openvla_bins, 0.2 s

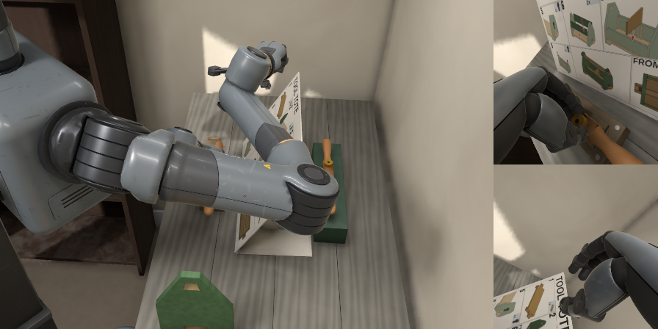R 56 -216 1255, 20 38 90, 28 -90 32, 36, tips 17 20 124, 26 73 125, 6 73 125, -13 40 67. L -90 38 1385, 0 73 69, -47 61 -64, 14, tips 17 -30 123, 25 -61 125, 6 -60 124, -14 -43 56. Base. Camera 1063, 0 -73 -69

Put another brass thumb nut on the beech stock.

128 128 128 128 128 128 98 128 128 128 128 128 128 128 128 128 128 128 128 127 129 128 128 164 163 1 128 128 128 128 128 128 128 128 128 128 128 128 128 128 128
